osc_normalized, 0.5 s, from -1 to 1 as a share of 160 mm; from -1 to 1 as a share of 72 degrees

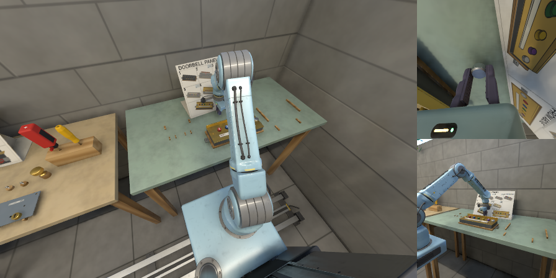R 619 -154 33, 1 0 -100, 100 0 1, 24. Base. Camera 10 156 615, 57 -23 -79, -38 -93 0

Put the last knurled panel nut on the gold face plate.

[-0.075, 0.038, 0.333, 0.000, -0.003, 0.259, 0.61, 0.000, 0.000, 0.000]
